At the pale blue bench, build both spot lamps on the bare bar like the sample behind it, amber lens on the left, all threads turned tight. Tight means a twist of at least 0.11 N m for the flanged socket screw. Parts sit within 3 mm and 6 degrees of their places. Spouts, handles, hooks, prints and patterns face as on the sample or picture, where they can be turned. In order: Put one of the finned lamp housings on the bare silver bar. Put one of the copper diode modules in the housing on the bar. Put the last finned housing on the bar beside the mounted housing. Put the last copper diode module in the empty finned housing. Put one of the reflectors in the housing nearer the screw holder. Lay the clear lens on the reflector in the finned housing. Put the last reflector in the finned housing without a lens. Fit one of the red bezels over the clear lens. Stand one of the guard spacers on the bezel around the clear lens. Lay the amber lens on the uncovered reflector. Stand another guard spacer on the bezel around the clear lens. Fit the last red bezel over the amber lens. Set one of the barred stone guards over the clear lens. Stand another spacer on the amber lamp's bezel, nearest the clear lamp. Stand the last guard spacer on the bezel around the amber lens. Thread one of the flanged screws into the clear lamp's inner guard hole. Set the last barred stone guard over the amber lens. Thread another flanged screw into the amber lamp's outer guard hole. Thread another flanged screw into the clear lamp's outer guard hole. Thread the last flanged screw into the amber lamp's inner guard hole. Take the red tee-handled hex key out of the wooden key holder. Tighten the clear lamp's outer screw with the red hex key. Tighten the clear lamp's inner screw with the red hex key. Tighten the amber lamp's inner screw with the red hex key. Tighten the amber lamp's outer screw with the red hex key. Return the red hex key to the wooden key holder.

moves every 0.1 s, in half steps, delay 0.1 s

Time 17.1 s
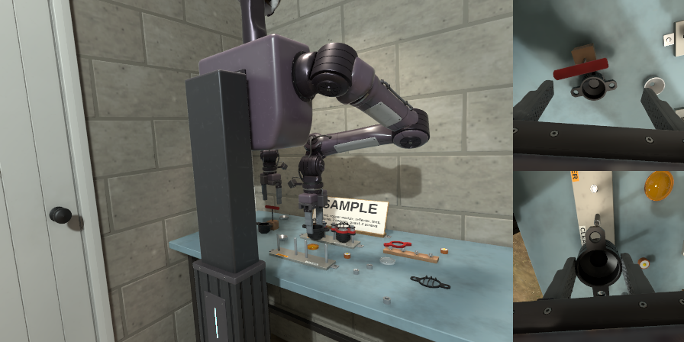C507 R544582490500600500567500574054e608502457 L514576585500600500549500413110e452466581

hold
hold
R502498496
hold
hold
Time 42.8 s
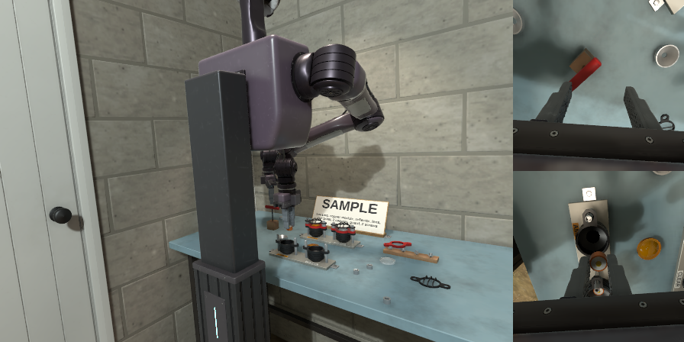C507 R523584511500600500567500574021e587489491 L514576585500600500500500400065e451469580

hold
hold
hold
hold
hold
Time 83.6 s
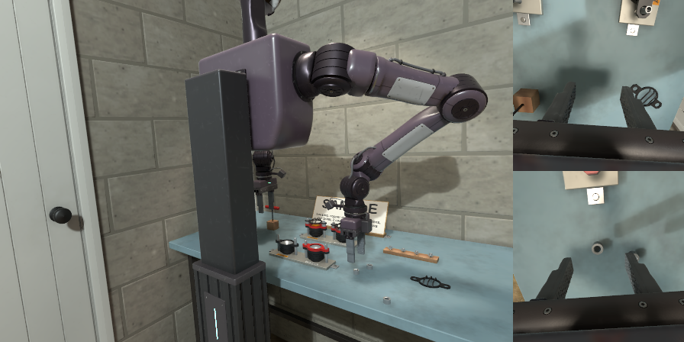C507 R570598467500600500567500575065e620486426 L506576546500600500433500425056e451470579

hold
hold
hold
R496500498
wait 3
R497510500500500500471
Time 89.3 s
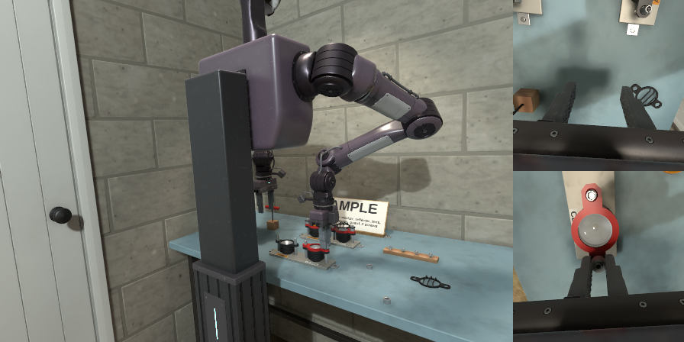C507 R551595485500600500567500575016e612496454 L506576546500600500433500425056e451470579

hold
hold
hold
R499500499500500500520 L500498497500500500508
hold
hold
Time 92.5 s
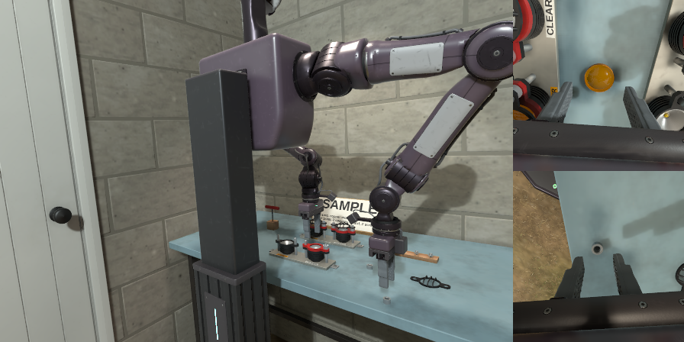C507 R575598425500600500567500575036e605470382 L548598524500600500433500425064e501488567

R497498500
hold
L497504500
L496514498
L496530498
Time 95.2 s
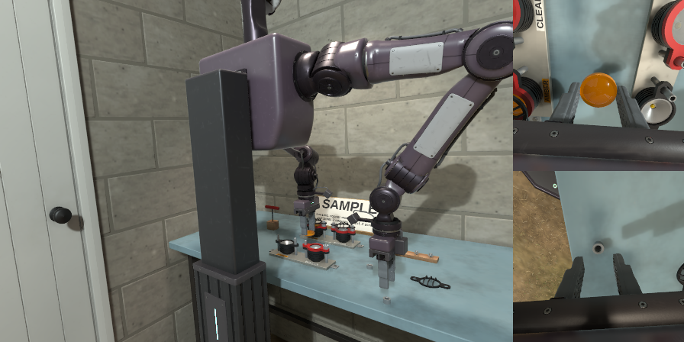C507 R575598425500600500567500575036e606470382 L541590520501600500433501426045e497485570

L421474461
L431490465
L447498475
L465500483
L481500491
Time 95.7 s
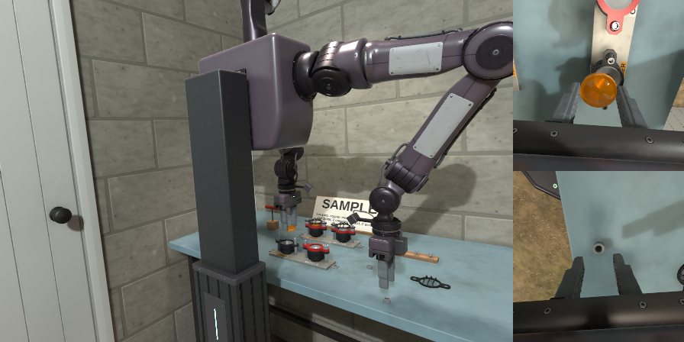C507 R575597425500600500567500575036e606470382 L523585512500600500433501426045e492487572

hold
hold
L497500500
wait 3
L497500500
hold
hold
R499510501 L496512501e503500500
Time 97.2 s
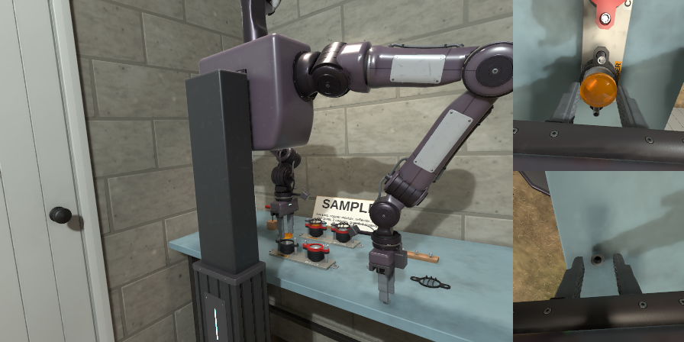C507 R575608426500600500567500575036e609477387 L522592511500600500433500426045e492489571

L496522498
L497516500
R497498500
R497500500 L497500500
L497500500
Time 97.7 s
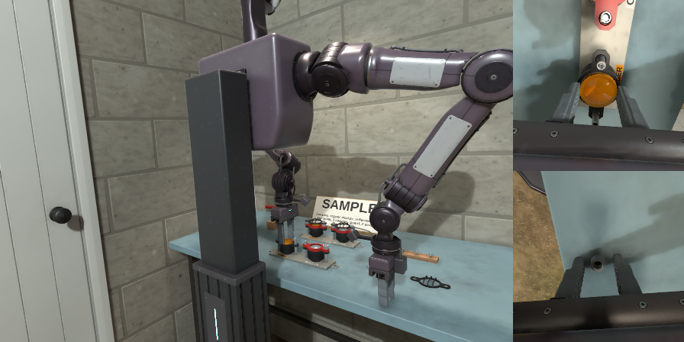C507 R575609426500600500567500575036e609480389 L522597511500600500433500426045e492492570

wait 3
R497498500
R496498501
R496498501
hold
hold
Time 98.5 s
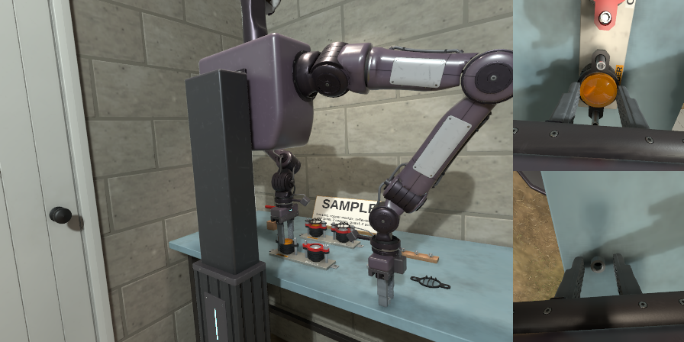C507 R575609426500600500567500575036e609480389 L522597511500600500433500426045e492492570

R497498500499500499477 L497498500500500500529
hold
hold
hold
hold
hold
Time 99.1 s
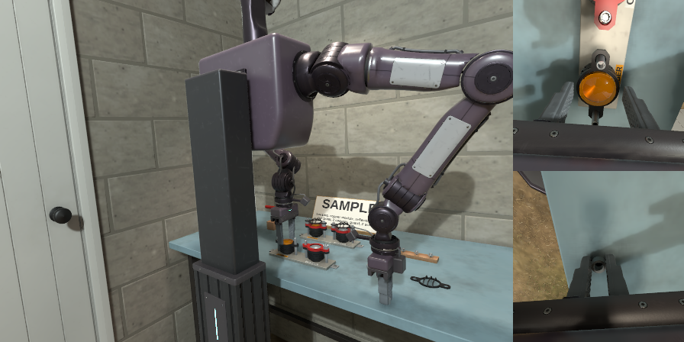C507 R575609426500600500567500575017e609480389 L522597511500600500433500426068e492492570

hold
hold
R499492499 L497494500
R499480499 L497484500
R494464505 L496472504
R488450516 L489464512500496500500
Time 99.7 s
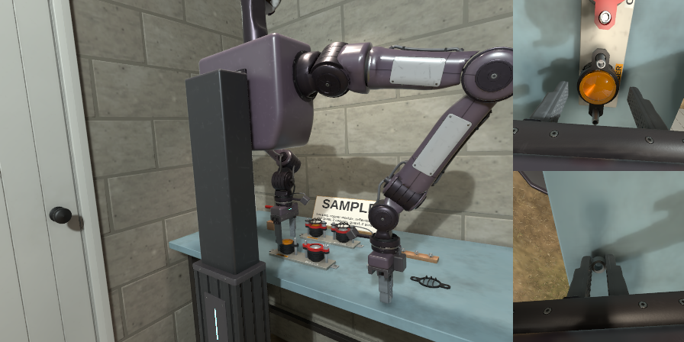C507 R575606426500600500567500575017e608477387 L522594511500600500433500426074e492490571

R480450534 L479470527500492500500
R469460555 L465484545500486500500
R458466576 L451496566500482500500e419470530
R450466588 L444500581500478500500e399464529
R446466592 L439500585499476499500
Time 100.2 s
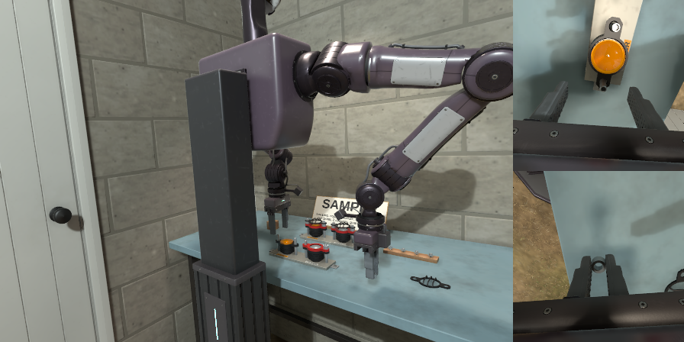C507 R567595440500600500567500575017e612483395 L513589523500600500443500418074e473482578

R447466591500502500500 L439500585499474499500e368478503
R449466590e515570635 L436500585500474500500e372480492
R450468591e503564649 L435500586500476500500
R450472591e491546660 L438498586500476500500e396476475
R447476594e483516669 L441498586500474500500e405484470
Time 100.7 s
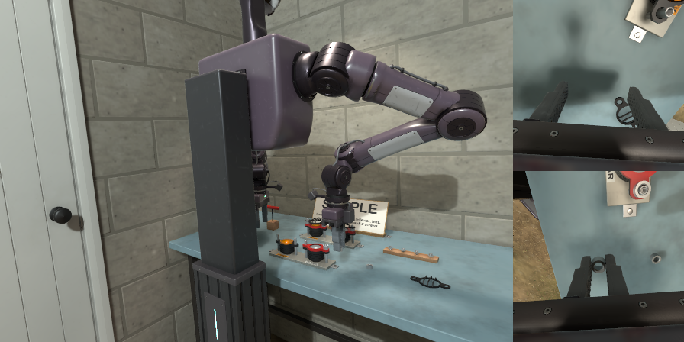C507 R555587464500600501567499574017e615498423 L498589545500600500461500408074e445476577

R447484594e476486670 L438500586501474501500
R447492594e467468657 L438500586501476501500
R450496585e460462631 L441498586501476499500
R457496571e461458603 L441498583501474499500
R469498552e470462571 L441498583501474501500
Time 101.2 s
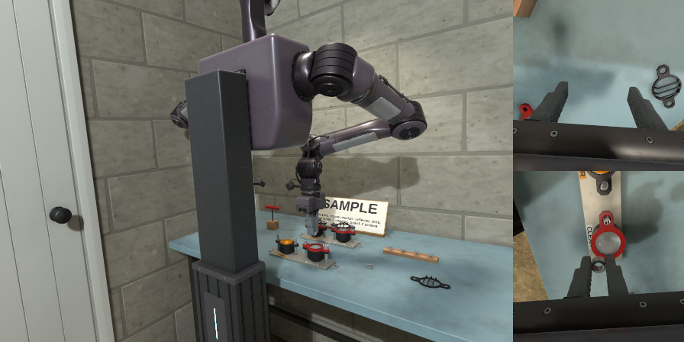C507 R540583492501600500567500574017e605492471 L479590572500600500487500401074e421470567

R483500529e480476540 L442500582501476501500
R492500512e491486519 L442506582500476500500
L442516582500476500500
R499498499 L447524575501478501500
L456530562501480501500
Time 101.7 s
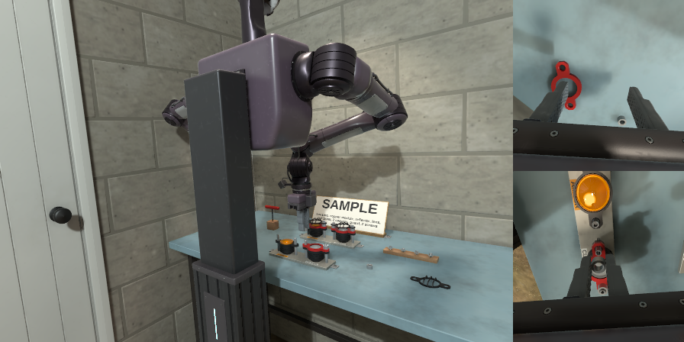C507 R536583498501600500567500574017e602489477 L464592593500600499509499400074e419470565

L468528545501486499500
L480518526501492499500
L491506511
L499500501501498501500
L500498497
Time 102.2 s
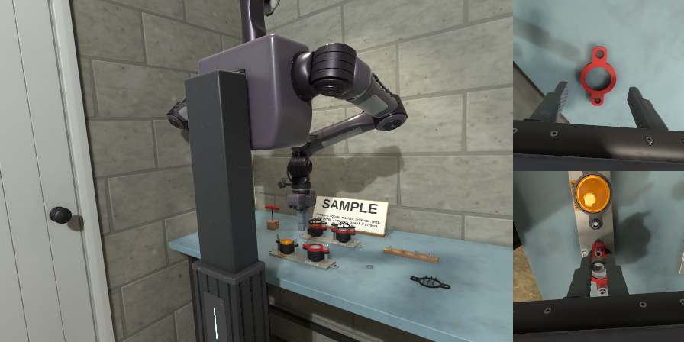C507 R536583498500600500567500574017e602489477 L457598605500600500520500402074e423472567

hold
hold
hold
hold
R503500494 L502496496
L503496494
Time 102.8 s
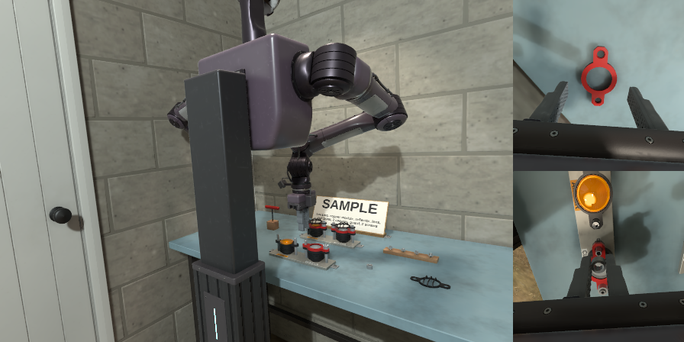C507 R536583498500600500567500574017e602489477 L457598604500600500520500402074e423472567

hold
hold
hold
R501514499 L497508497500498500500
R501528499 L497522497
R500534497 L497540497500496500500
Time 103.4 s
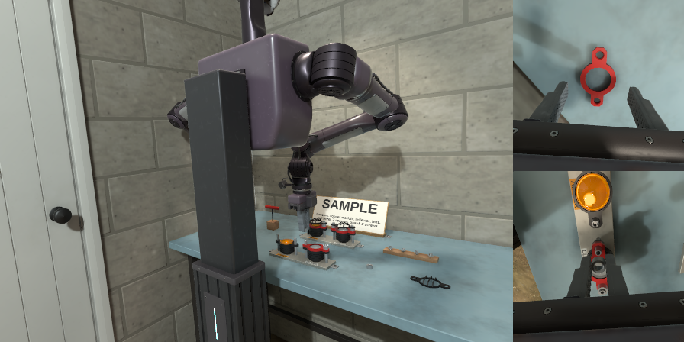C507 R537585498500600500567500574017e602490476 L457599604500600500521500402074e424473568

R499532499 L497552497
R500526497 L497542497
R500518497 L500522497
R500516497 L500508497
R500514497
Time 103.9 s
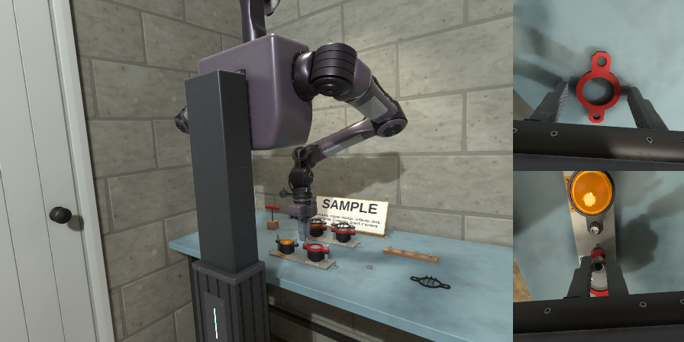C507 R537593498501600500567500574017e600494475 L456610604500600500523500403074e429478570

R500510497
R501506499 L499496499
hold
R499500499
L500498497
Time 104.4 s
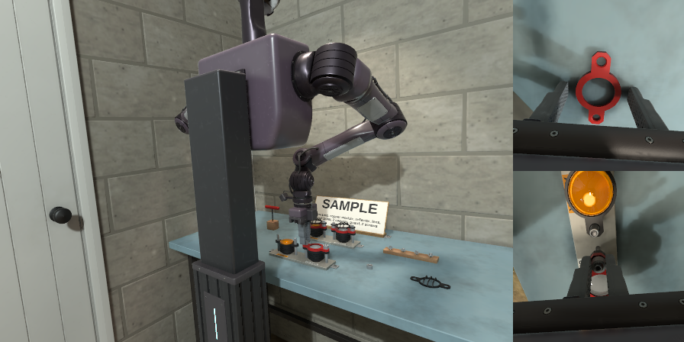C507 R537595498501600500567500574017e600495475 L456610604500600500523500403074e429478570

hold
R499500499501500501540 L500498497500498500476
R500500497501500501540
R500500497500500500540
R500500497500500500540
R499500499500500500540
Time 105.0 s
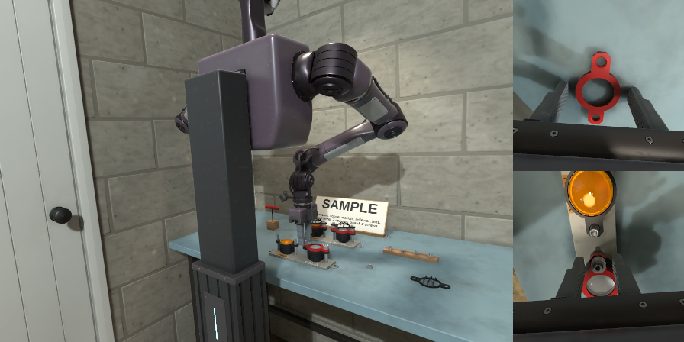C507 R536595498500600500567500574049e600495475 L456610604500600500524500403060e429478570

L500498497
R500498497
hold
R502496496 L500496497
R510488491 L500486497
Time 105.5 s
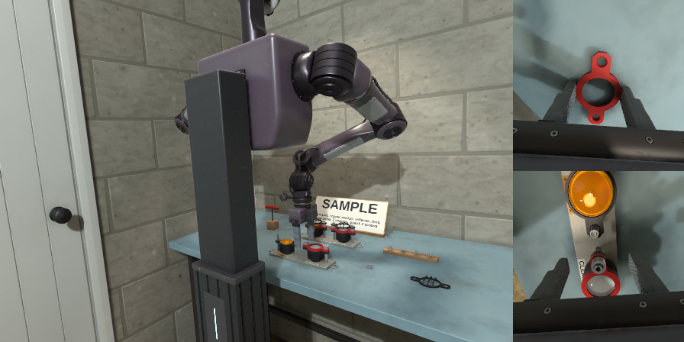C507 R536595498500600500567500574074e600495475 L456610604500600500524500403055e429478570

R521480484 L502474496
R540472469 L506462489501504499500
R557470456e550462454 L512454481500506500500
R575482446e557458435 L525462462500510500500
R585494439 L538476444500516500500
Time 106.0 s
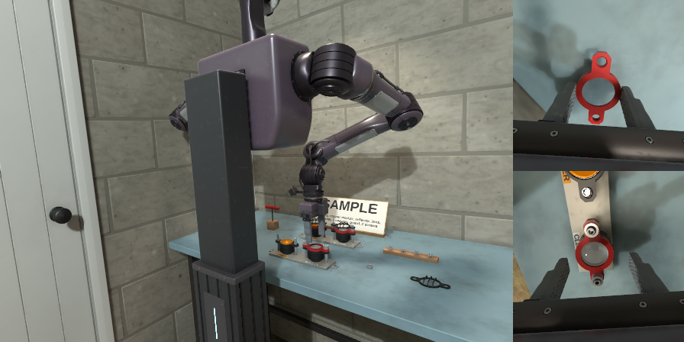C507 R547589491500600500567500574074e608489468 L458601601500600500520500402055e424474568

R589498438 L549480429500520500500
R588500439 L555480418500524500500
R587500438 L557480414500526500500e508498506
R587500438e518478368 L558482412500526500500e516498515
R587500438e503488357 L559480414500524500500
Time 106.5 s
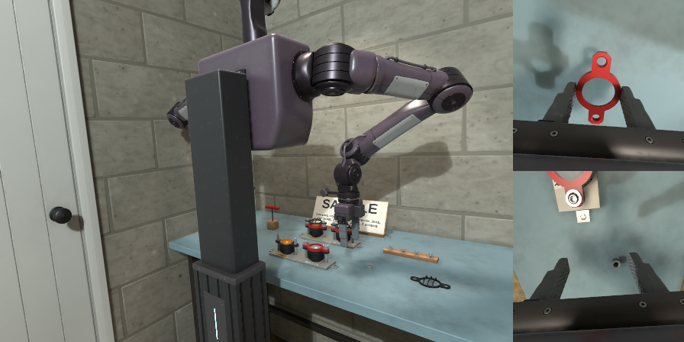C507 R574588473500600500567500574074e622479431 L474596579500600501496501400055e423472568

R590500435e491480368 L558480412500524500500
R589500438e483474389 L558480412500526500500
R588502439e474480397 L558480412499526501500
R588510439 L559480414499526499500
R585520439500502500500 L558482415499526499500
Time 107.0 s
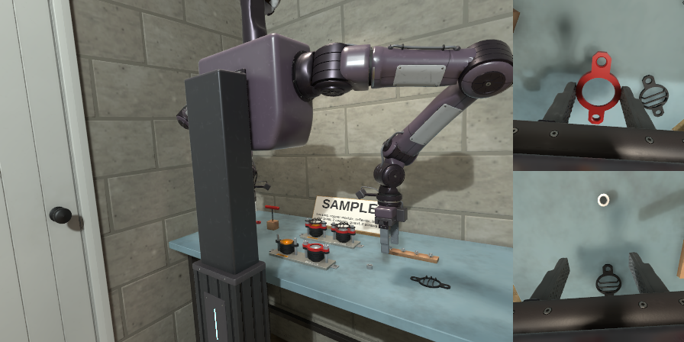C507 R598590456500600500567500574074e617473400 L491590555500600500472500404055e434475573

R575530446 L557482414500524500500
R565534455 L557482414500524500500
R544528468 L558486415500526500500e608526518
R525518480 L558490415500526500500e620528510
R510508491 L557492414499526501500e623532499
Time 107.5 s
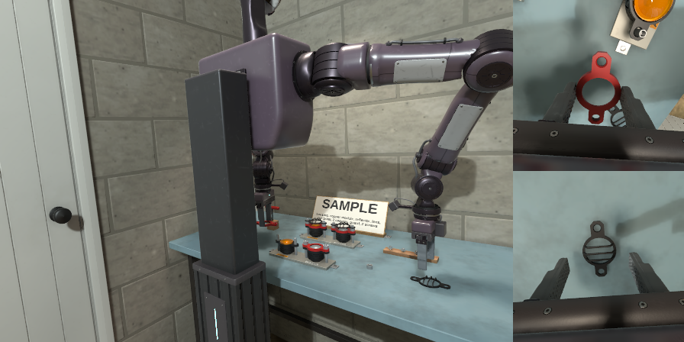C507 R614597446500600500568500573074e614472394 L507586531500600500450500413055e460482578

L555496415499524501500e620534486
L549498423500522500500e606532477
L541498435500520497500e586524473
R496498501 L528500456499514499500
L515500475500508500500
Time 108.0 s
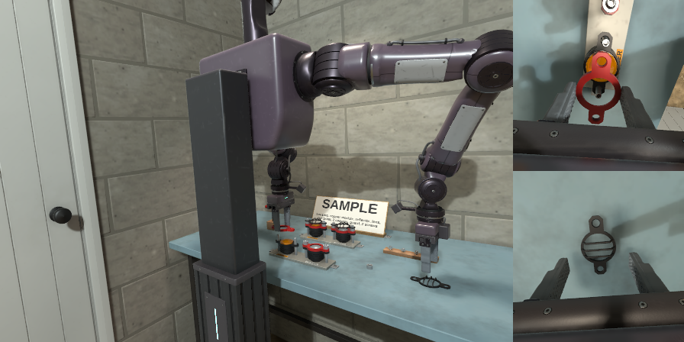C507 R614598445500600500568500573074e614473394 L520586512500600500434500425055e486490573

L505498490
L500498497
hold
hold
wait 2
R497498500 L494500503
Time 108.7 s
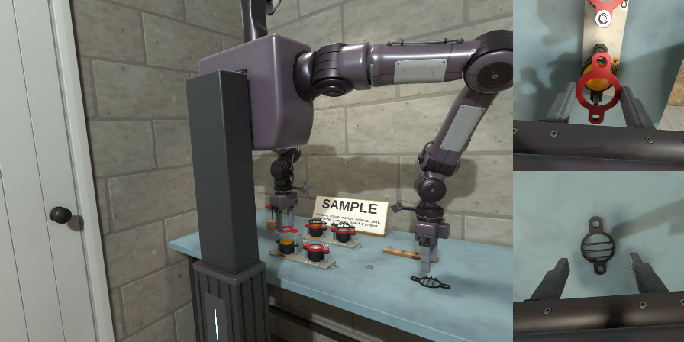C507 R614598445500600500568500573074e614473394 L522586511500600500433500426055e489491572

R496498501 L493502504
hold
hold
hold
R499508499 L501508499
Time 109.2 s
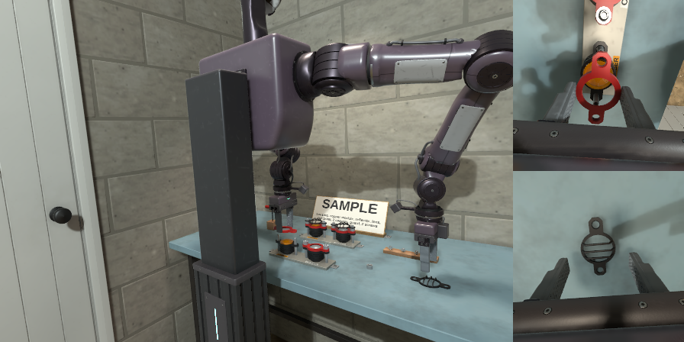C507 R614598445500600500568500573074e614473394 L521586512500600500433500426055e488491572

R499522499 L503516497
R497542500 L500520497
R497556500 L497520500
R497544500 L497518500
R497524500 L497516500
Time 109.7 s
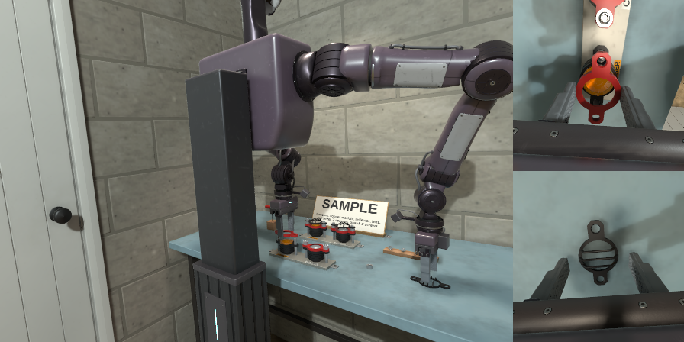C507 R614608445500600500568500573074e616478401 L522591511500600500433500426055e488493571

L497522500
L497528500
L497520500
L497510500
hold
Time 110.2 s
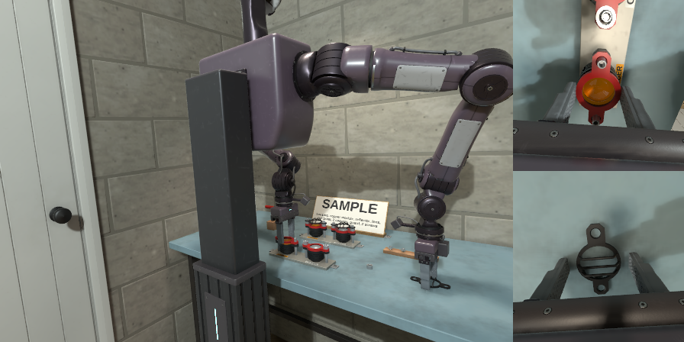C507 R614610445500600500568500573074e616478401 L522597511500600500433500426055e487496570

hold
hold
R497498500500500500476 L497498500500500500510
hold
hold
hold
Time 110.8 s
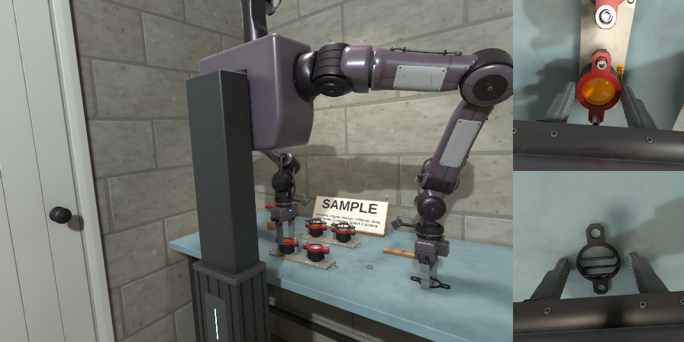C507 R614610445500600500568500573074e616478401 L521597511500600500433500426065e487496570

hold
hold
hold
hold
R497492500 L497494500
R497480500 L497482500
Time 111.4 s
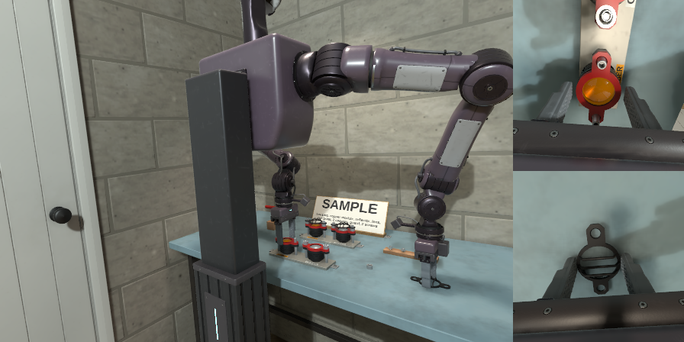C507 R614609445500600500568500573055e616478401 L521597511500600500433500426065e487496570

R493466504 L494470503
R484456509 L487462509
R466456520 L471466521e473470521
R445464534 L454482533e449472524
R427470547 L438494548e421472526
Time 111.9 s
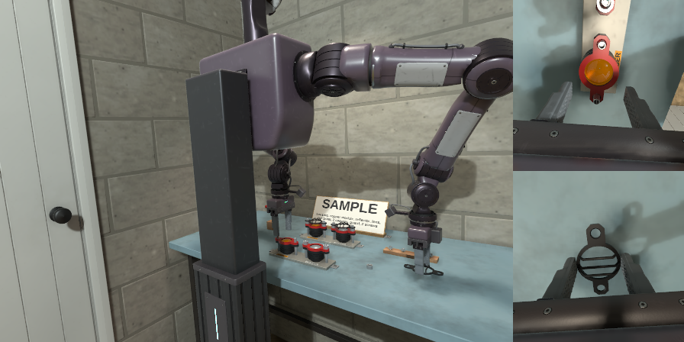C507 R609600448500600500568500573055e615475397 L518589514500600500433500426065e484491573

R415470555 L423498559e395466525
R409470558 L416500565e379458518
R408470556 L415500564e361464502
R409470555500498500500 L416500562e352466486
R409470558 L415500564e352466467
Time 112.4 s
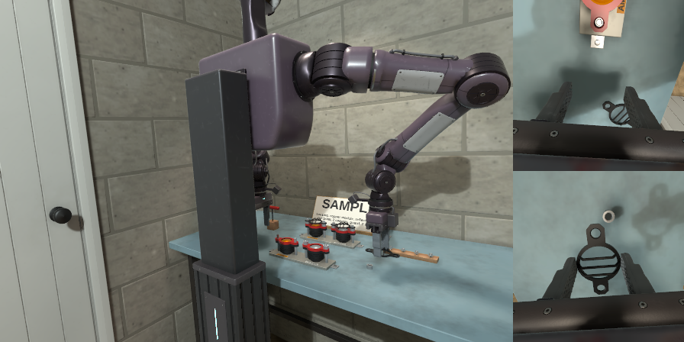C507 R583591465500600500568500574055e620480414 L494589533500600500433500426065e446480577

R409472558 L415500567e362466449
R409478558 L415500567e381458446
R408486559 L415500567
R407492558 L418500564
R414494554500500500500 L418500564
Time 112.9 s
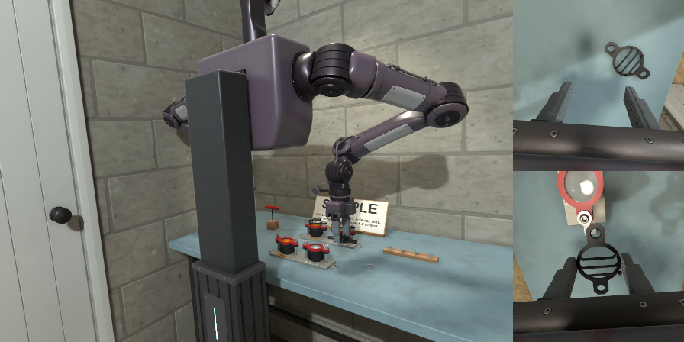C507 R560587480500600500567500574055e619489438 L473589550500600500433500426065e419472564

R424498547 L416500562
R442498537e462512577 L416506562
R462498521e476494557 L419516560
R483500508e489490532 L428526557
R496500501 L438532548
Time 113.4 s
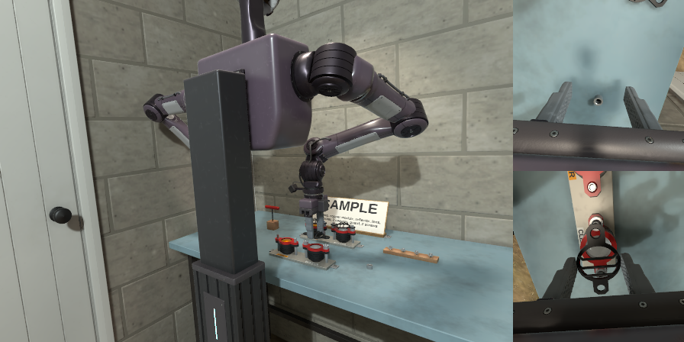C507 R544586491500600500567500574055e609495462 L450592567500600499433500426065e405465551

L453530534
L471520521
L487508509
hold
hold
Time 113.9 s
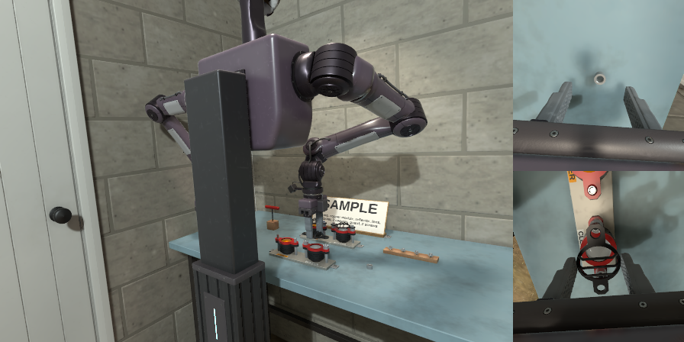C507 R544586491500600500567500574055e609494464 L441598575500600500433500426065e406465552

L500498497
hold
hold
hold
R503500497 L502498496
L503498494
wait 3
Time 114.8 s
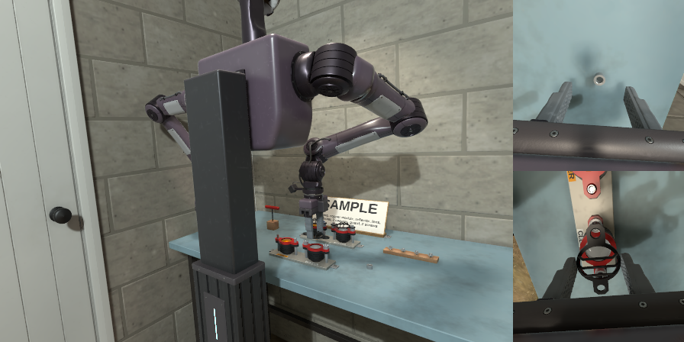C507 R544586491500600500567500574055e609494463 L442598574500600500433500426065e406465552

R499508499
R497518500
R497520500
R499518499
R500516497
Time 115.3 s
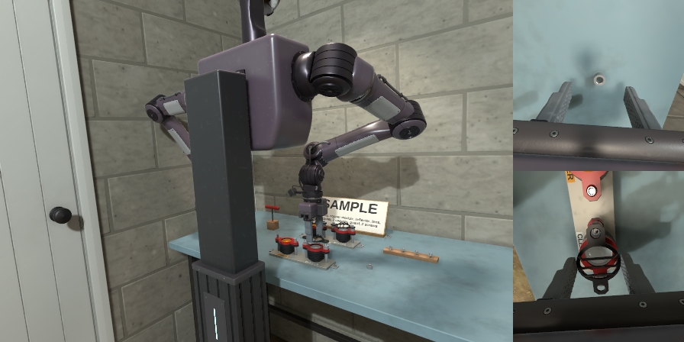C507 R544591491500600500567500574055e608496463 L442598574500600500433500426065e406465552

R500512497
R500506497
R500502497
hold
hold
R500500497500500500510
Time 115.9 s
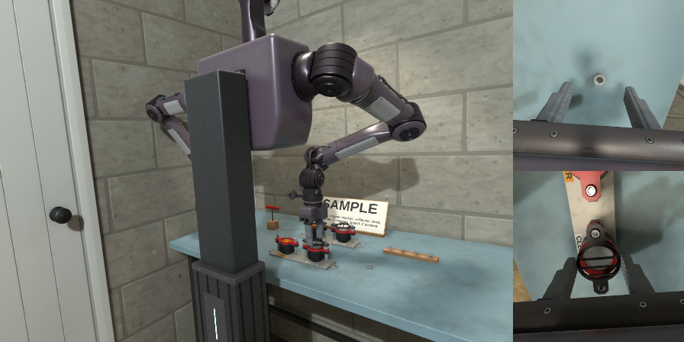C507 R544593491500600500567500574055e608497463 L442598574500600500433500426065e406465552

hold
hold
hold
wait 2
R500496497
R500488497
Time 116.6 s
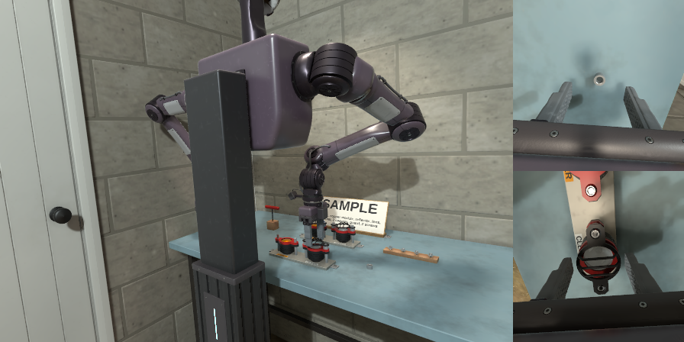C507 R544592491500600500567500574065e608497463 L442598574500600500433500426065e406465552

R500478497
R500472497
R503470497
R509480495
R519492488
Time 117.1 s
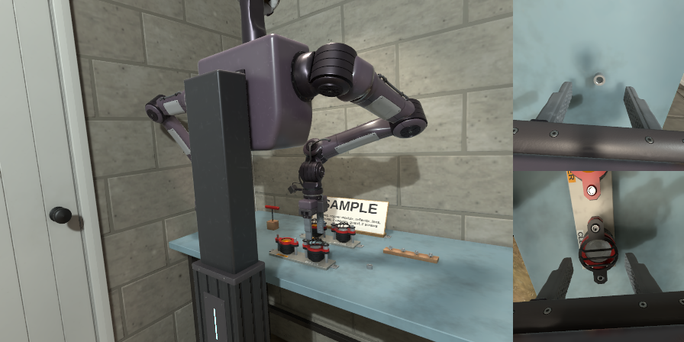C507 R545586491500600500567500574065e609494463 L442598574500600500433500426065e406465552

R538498479
R560500470
R580504463e542466421
R591508458e539462408
R593520456e529470404
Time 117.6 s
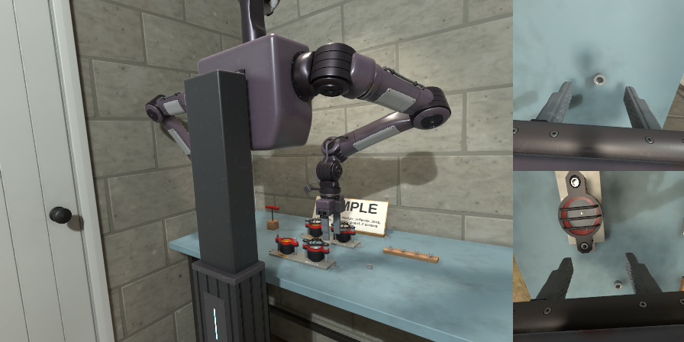C507 R562587483500600500567500574065e618487444 L442598574500600500433500426065e406465553

R588532458e519478410
R578540461e509486427
R567540469e503492446
R546530477 L500498500
R526518484
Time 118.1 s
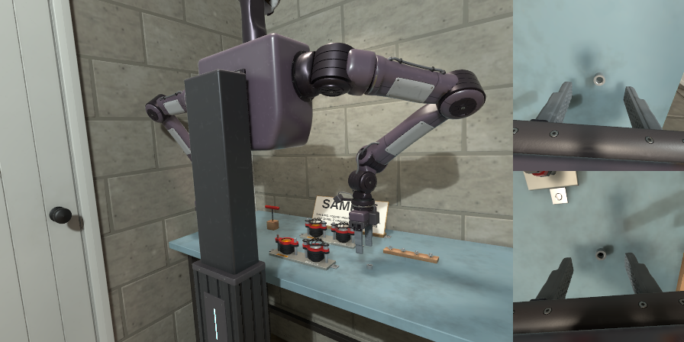C507 R582596474500600500567500574065e621484426 L442598574500600500433500426065e406465553

R512508492
hold
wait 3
R499498499
hold
hold
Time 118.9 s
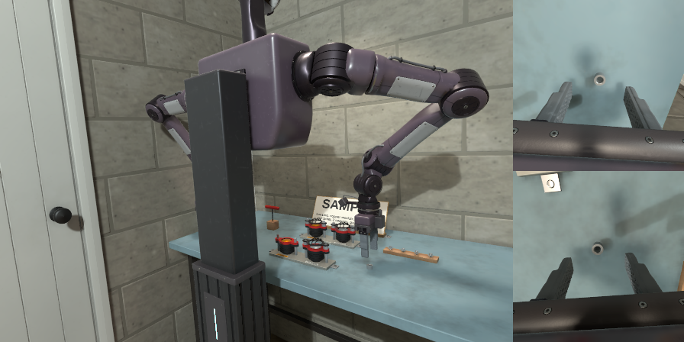C507 R583597474500600500567500574065e621484425 L442598575500600500433500426065e406465553

hold
R499510499500500500471
R497524497
R497542497
R497554497
R497544497
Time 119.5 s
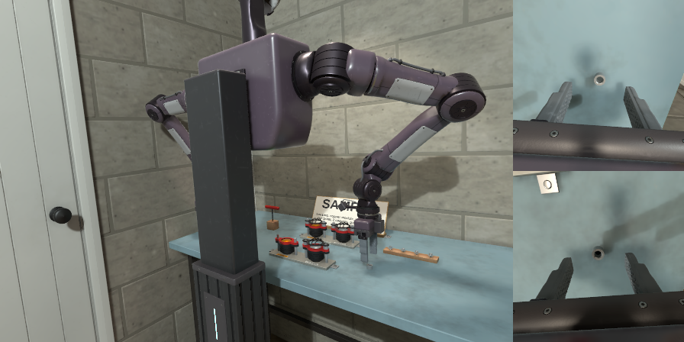C507 R583604474500600499567500574057e619488428 L442598575500600500433500426065e406465553

R500526497
hold
R500502497
hold
hold
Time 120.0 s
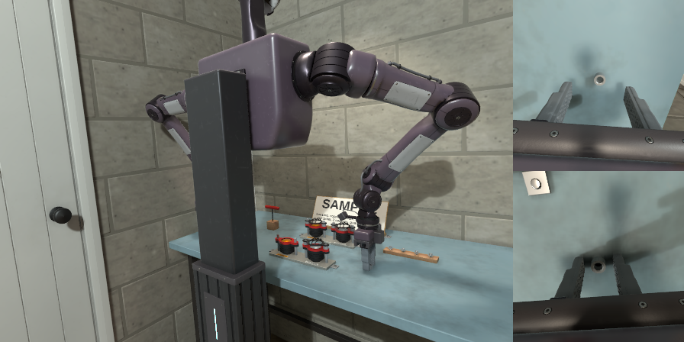C507 R583609474500600499567500574036e619490429 L442598575500600500433500426065e406465553

R500498497500500500477
hold
hold
R500500497
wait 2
R500498497
R500488497
